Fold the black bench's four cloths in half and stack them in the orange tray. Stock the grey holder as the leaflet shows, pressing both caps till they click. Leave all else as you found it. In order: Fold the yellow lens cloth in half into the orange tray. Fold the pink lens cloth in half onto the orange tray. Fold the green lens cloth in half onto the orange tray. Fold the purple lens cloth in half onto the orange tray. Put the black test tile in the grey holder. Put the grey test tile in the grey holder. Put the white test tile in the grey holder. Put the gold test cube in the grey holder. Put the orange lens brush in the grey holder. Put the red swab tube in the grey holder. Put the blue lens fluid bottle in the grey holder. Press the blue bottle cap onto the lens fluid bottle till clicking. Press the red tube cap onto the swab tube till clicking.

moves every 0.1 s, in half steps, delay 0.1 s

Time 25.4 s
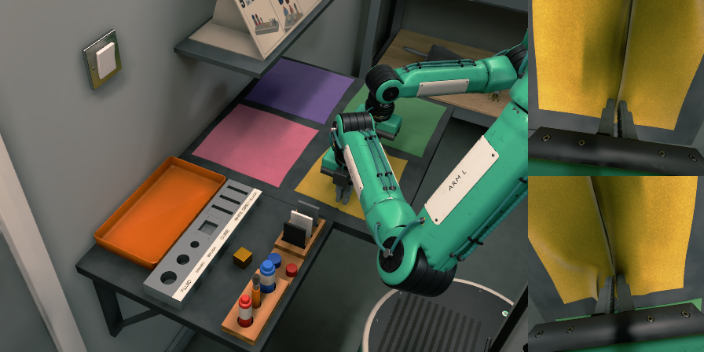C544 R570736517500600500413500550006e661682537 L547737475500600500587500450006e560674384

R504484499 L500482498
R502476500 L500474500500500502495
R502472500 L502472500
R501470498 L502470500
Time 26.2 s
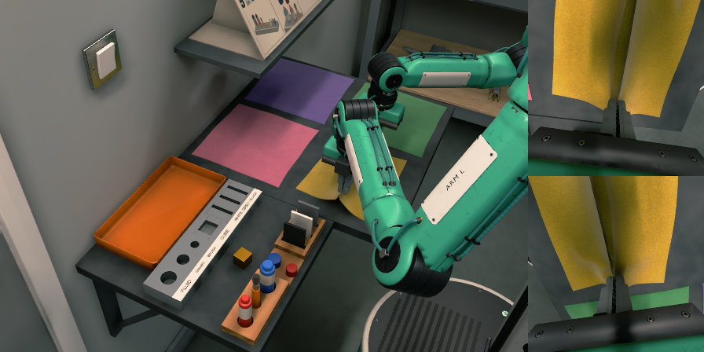C544 R570727517500600500413500550003e661682538 L547727475499600500587501450002e558673383

hold
hold
hold
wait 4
R501482498503500503500 L502480500502500501500
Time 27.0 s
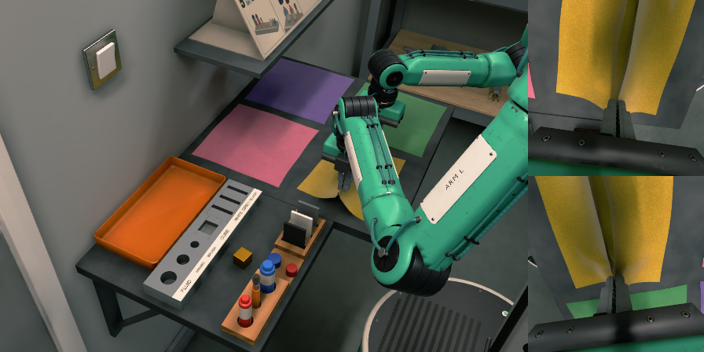C544 R571726516500600500413500550003e661682538 L546726475500600500587500450002e558673383

R500464498503500505500 L502462500503500505500
R500454500504500507500 L501452498504500507500
R500456500504498507500 L501454498502500508500
R502456500503498505500 L500456498503500505500
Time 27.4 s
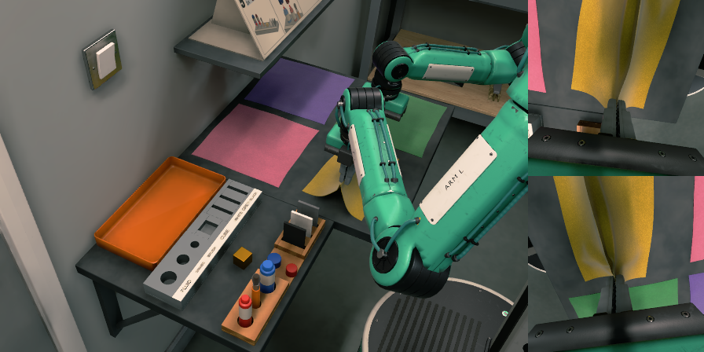C544 R570719516496600502413496550003e661682539 L547719475496600502587505450002e557672382

R502456500503500505500 L500456500503498505500
R500456500503500505500 L500454500503498505500
R500456500504498507500 L502454500504500507500
R498454500507498511500 L498454500505500511500
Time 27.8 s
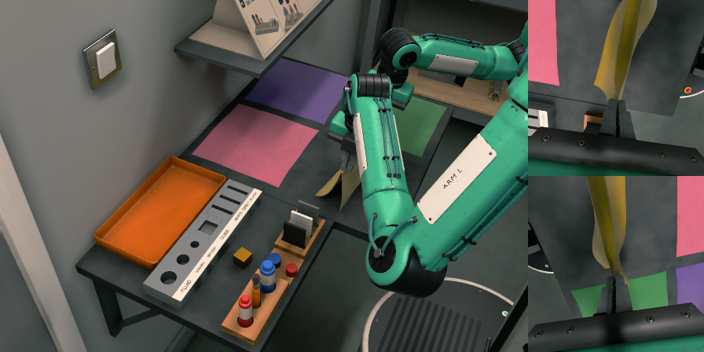C544 R570710516492600504413491549003e660681540 L546710475492600505587510451002e555672381

R495454503508500515500e500500502 L496454501508500515500
R493454504508500517500 L495454503508500517500
R493454504508498517500 L495454503509498518500
R493454504511498518500 L495454503509498518500
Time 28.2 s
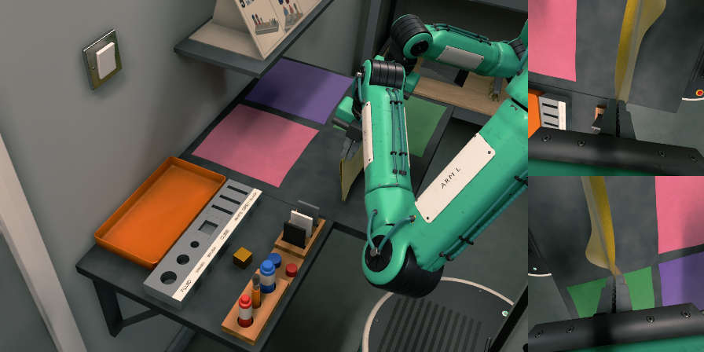C544 R569699517480597510415478547003e660681542 L545699475480597511585523453002e553670380

R493454504511500518500 L495454503510500516500
R492454502510500516500 L495454503510500516500
R493454504508498517500 L494454501510498516500
R493454504508498517500 L494454501508498517500
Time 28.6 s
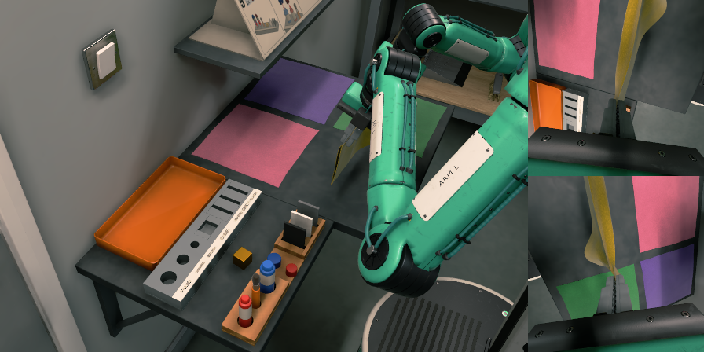C544 R567691518470594517418466545003e660680543 L544691476470594517582535455002e552669380

R493452504510500516500 L495452503509498518500
R493452504510500516500 L495452505509500518500
R493456504508498517500 L495456503510500516500
R497472503505498511500 L498472500
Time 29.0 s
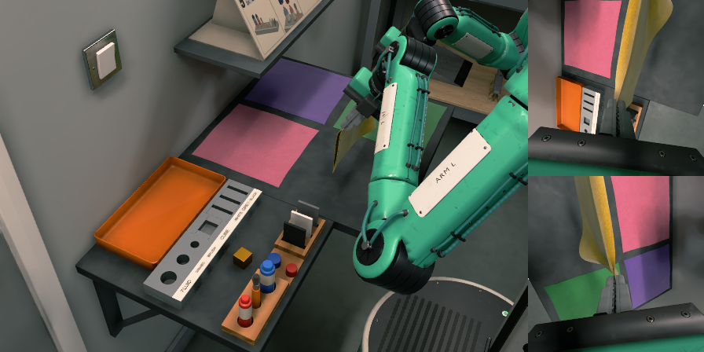C544 R565680519458588523423452541003e658679547 L542680477457587523577549458002e549668381

hold
hold
L500500500500500502500
hold
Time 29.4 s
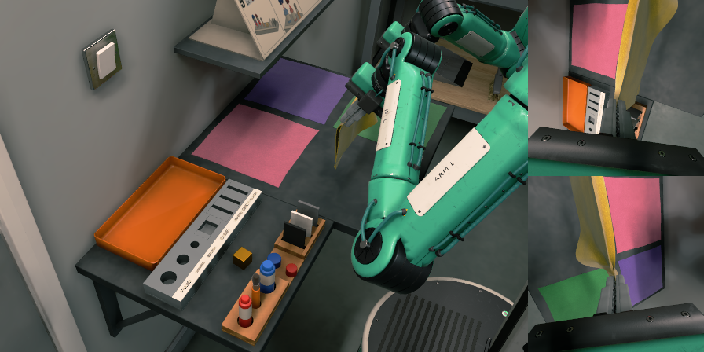C544 R565679519456587523423450541003e658679547 L542679477456587524576550459002e549668381

hold
hold
hold
hold
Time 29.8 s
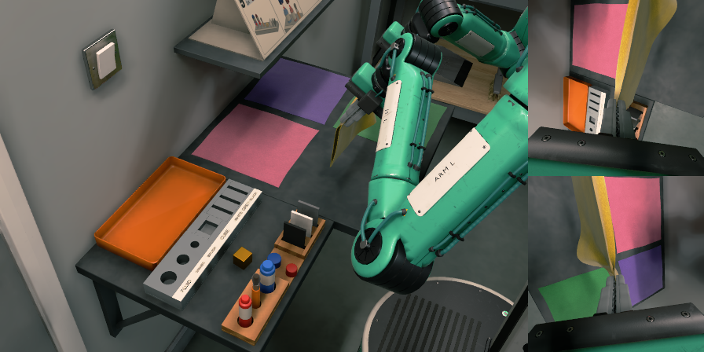C544 R565679519456587523423450541003e658679547 L542679477456586524576551459002e549668381

hold
hold
hold
hold
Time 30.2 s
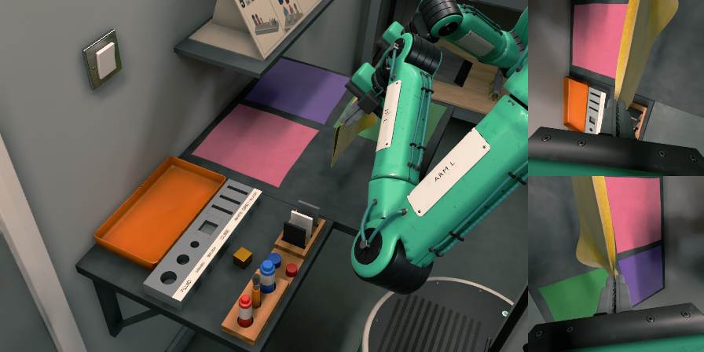C544 R565679519456587523423450541003e658679547 L542679477456586524576551459002e549668381

hold
hold
hold
hold
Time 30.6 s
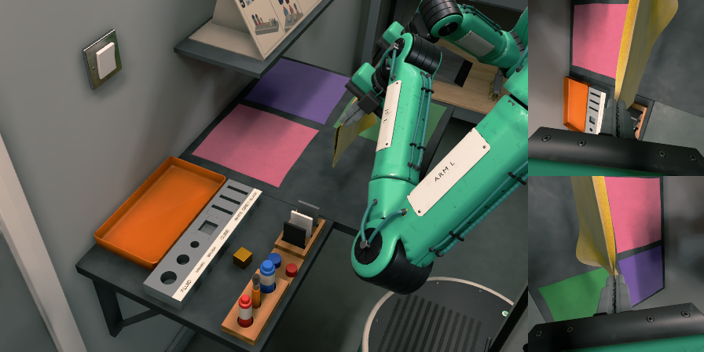C544 R565679519456587523423450541003e658679547 L542679477456586524576551459002e549668381

hold
hold
hold
hold
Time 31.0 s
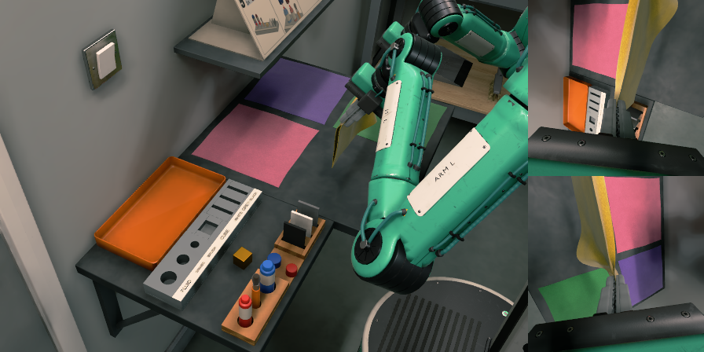C544 R565679519456587523423450541003e658679547 L542679477456586524576551459002e549668381

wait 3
R502498500502502500500
R502498500506504499500
R502498501511506495500
R502500501513508493500
R502500501515510492500e475504483 L501498498
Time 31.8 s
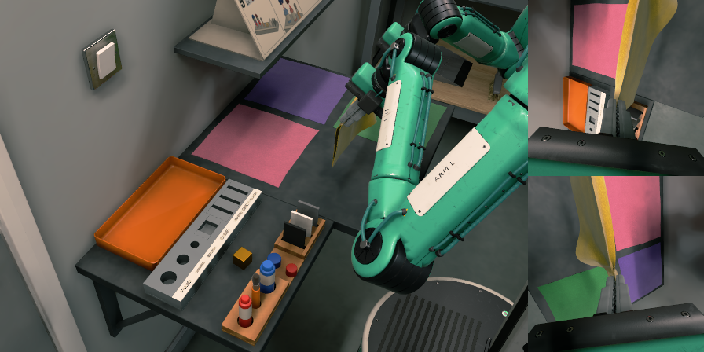C544 R565679520459586529424450541003e655679546 L542679477456586524576551459002e549668381

R503498503515510492500e482510469
R505496503513508493500e488512460
hold
R504500499504502499500
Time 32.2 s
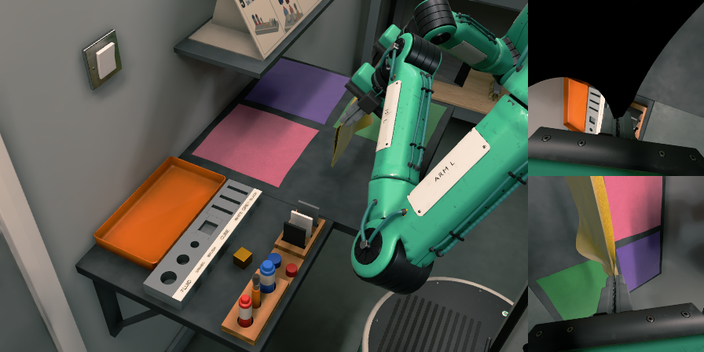C544 R565679520465585539423450541003e652681539 L542679477456586524576551459002e549667380

R502500501
hold
hold
hold
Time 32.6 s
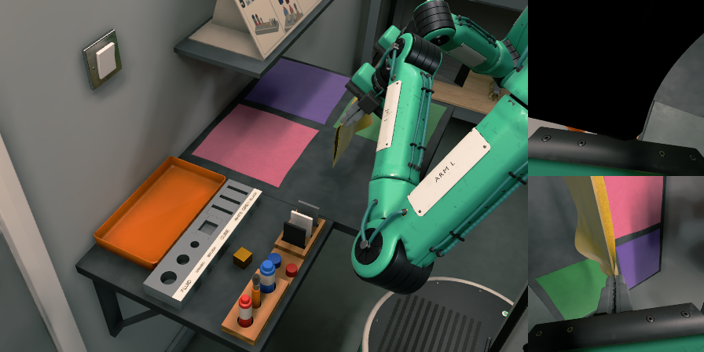C544 R565679520466585540424450541003e652681540 L542679477456586524576550459002e549667380

hold
hold
hold
hold
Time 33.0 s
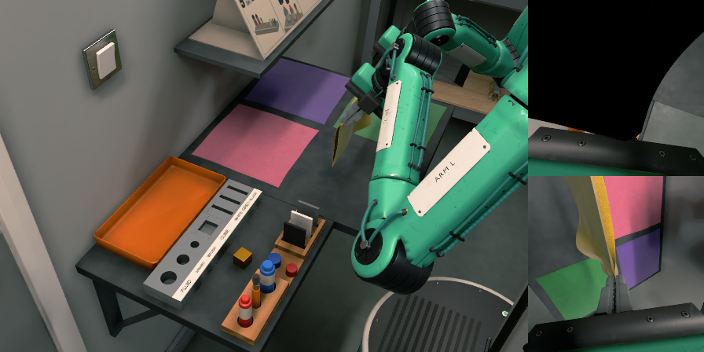C544 R565679520466585540424450541003e652681540 L542679477456586524576551459002e549667380

hold
hold
hold
hold
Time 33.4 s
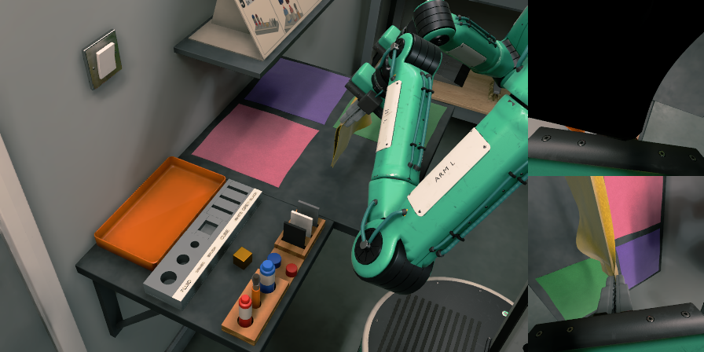C544 R565679520466585540424450541003e652681540 L542679477456586524576551459002e549667380

hold
hold
hold
hold
B500503500
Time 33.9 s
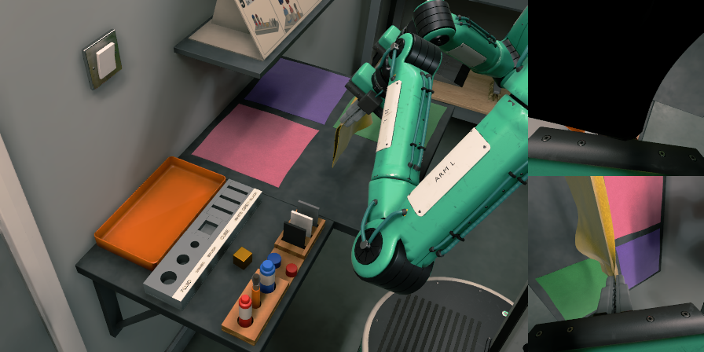C544 R565679520466585540424450541003e652681540 L542679477456586524576551459002e549667380

B501509500
R501498498 B503518500
B504528500
B505537499
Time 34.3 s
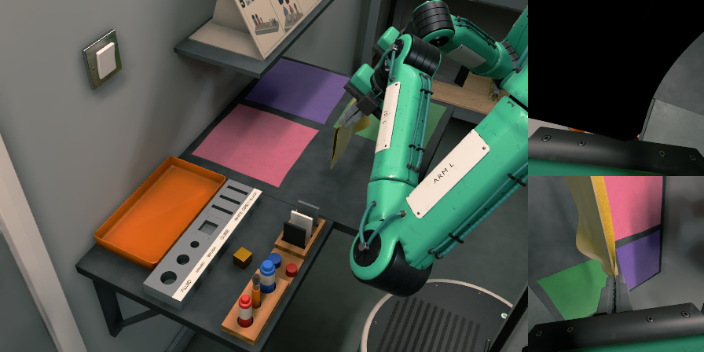C544 R563679517465585540424450541003e648681534 L539679474455586524576551459002e545667375

B507545499
B508552500
B508558500
B509563499
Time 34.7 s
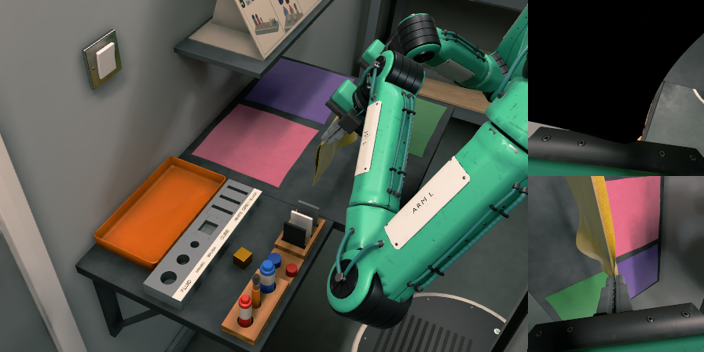C544 R552679503466585540424450541003e639681522 L529679460456586524576551459002e536667363

B510568499
B510570499
B510571499
B511571500
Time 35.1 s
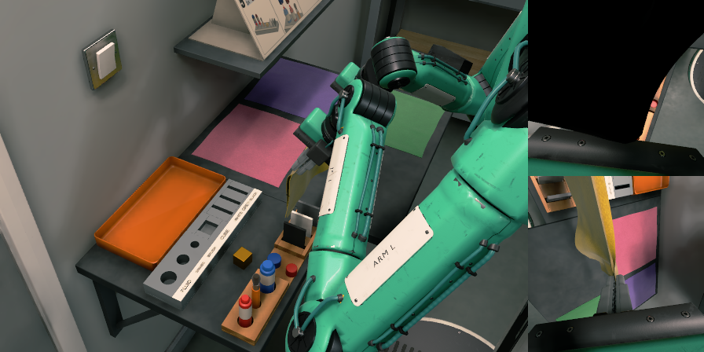C544 R536679480466585540424450541003e623681499 L513679437456586524576551459002e520667340

B511571500
B510568499
B509563499
B508558500
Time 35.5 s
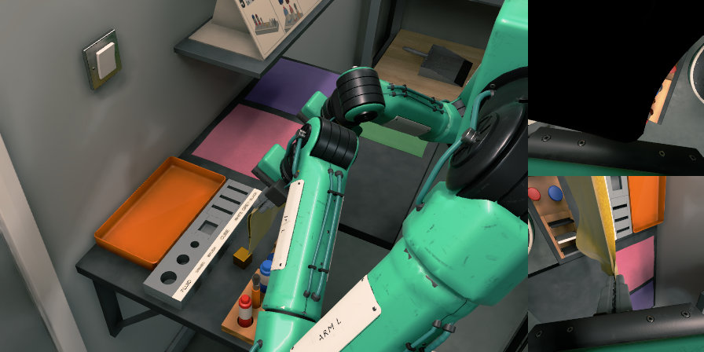C544 R518679456466585540424450541003e606681475 L495679413456586525576550459002e502667317

B507552500
B506545499
B506537499
B504528500
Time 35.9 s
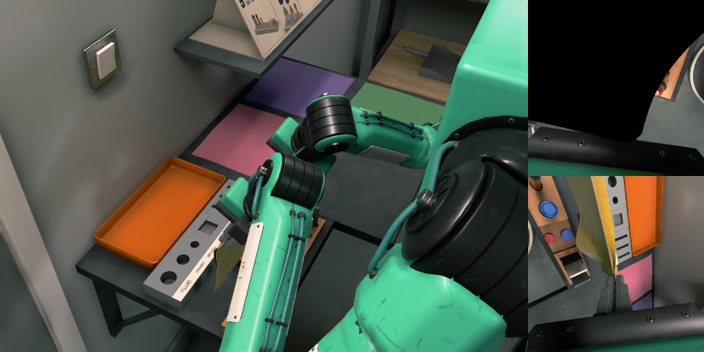C544 R505679438466585540424450541003e593681457 L482679395456586525576551459002e488667299

B503519500
B501509500
hold
hold
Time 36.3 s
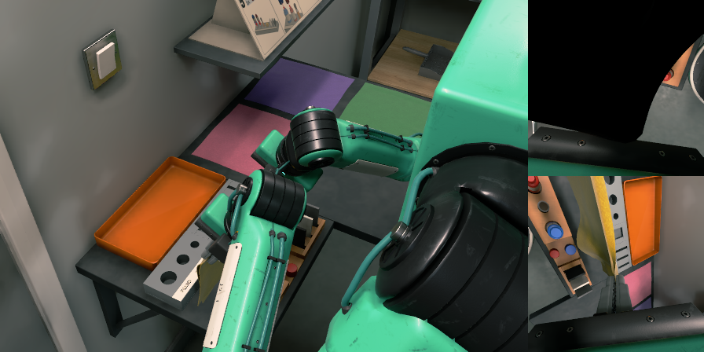C544 R500679431466585540424450541003e587681450 L476679388456586525576550459002e483667292

hold
hold
hold
hold
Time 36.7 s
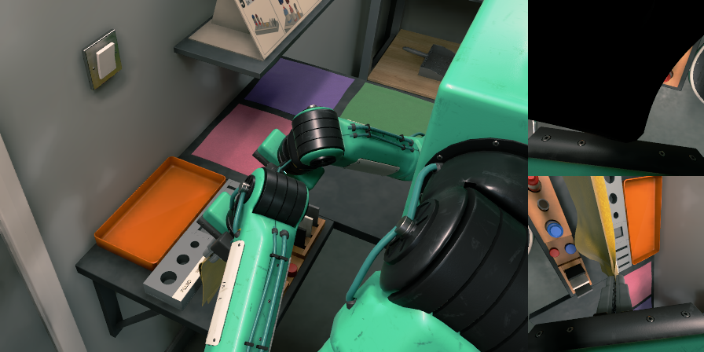C544 R500679432466585540424450541003e587681450 L477679389456586524576551458002e483667292

hold
hold
hold
hold
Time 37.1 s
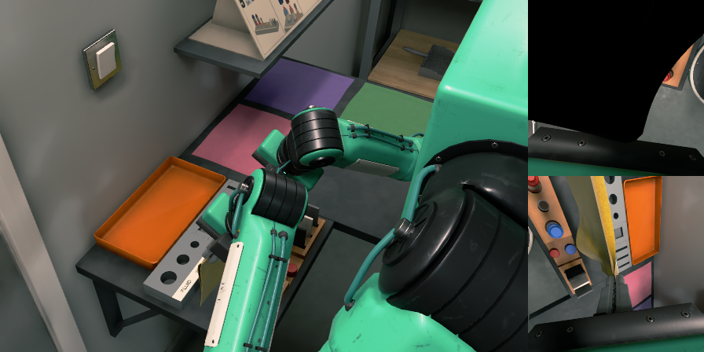C544 R500679431466585540424450541003e587681450 L477679388456586525576551458002e483667292

hold
hold
hold
hold
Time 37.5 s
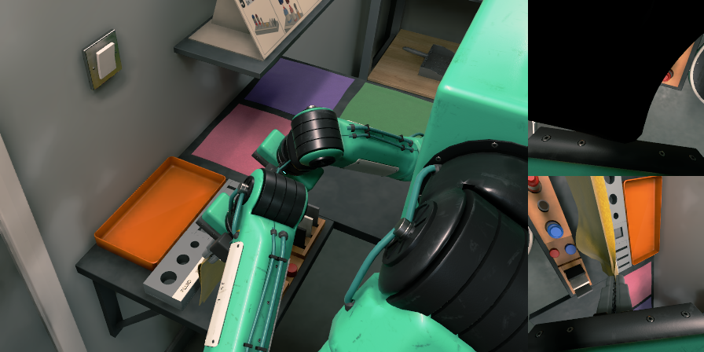C544 R500679431466585540424450541003e587681450 L477679388456586525576551458002e483667292

hold
hold
hold
hold
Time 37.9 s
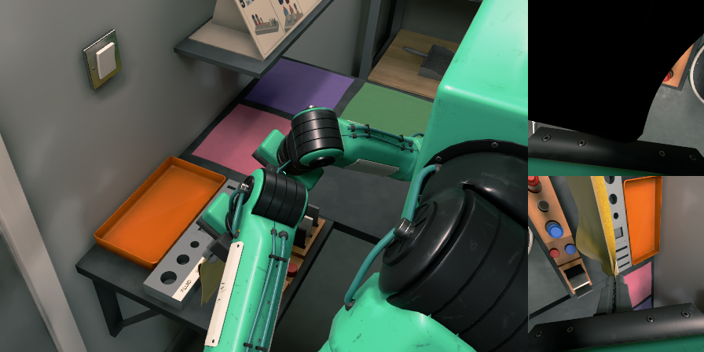C544 R500679431466585540424450541003e587681450 L477679388456586525576551458002e483667292

hold
hold
R489502521500500502500 L489502521500500502500
R475504543503500503500 L477504543501500504500
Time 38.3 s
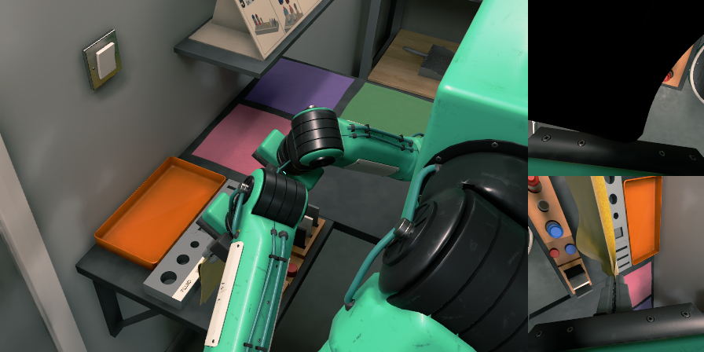C544 R500679432466585540424450541003e587681450 L476679389456586525576551458002e483667292

R471506557503500503500 L470506555501500504500
R471506557501500504500 L470506553503498505500
R470504555501500506500 L471506550
R472504552503500505500 L473504550503500505500
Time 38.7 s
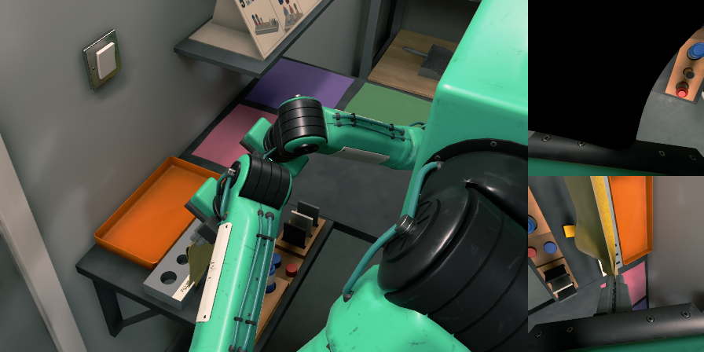C544 R493681444463583541426447541003e587678457 L469681401453585525574553460002e481668302

R471504550503500505500 L471504550
R470506553503500505500 L469506551501500506500
R464512554503500505500 L463512550503500505500
R459518553 L459518551503500505500
